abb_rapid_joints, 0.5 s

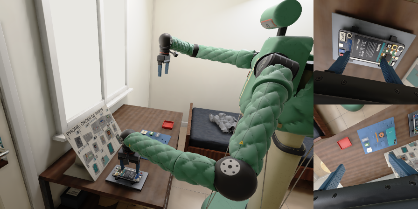R joints 93 22 -82 106 -86 98 -96, 681 81 504, 0 0 -100, 0 100 0, 110. L joints 19 62 -37 98 65 -77 -58, 658 526 52, 1 -9 -100, 99 15 0, 76. Torso joints 827. Camera 262 1160 720, 36 -86 -36, -91 -41 6
T_ROB_R: MoveAbsJ [92.5,22.1,-81.8,106.0,-85.6,98.0,-95.6], vmax, fine, tool0;
T_ROB_R: g_MoveTo 110.0;
T_ROB_L: MoveAbsJ [19.0,62.3,-36.6,98.4,65.3,-77.0,-57.9], vmax, fine, tool0;
T_ROB_L: g_MoveTo 76.0;
Set_torso [827.1];

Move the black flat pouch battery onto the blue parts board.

T_ROB_L: MoveAbsJ [18.9,61.9,-36.8,97.8,65.1,-76.7,-58.7], vmax, fine, tool0;
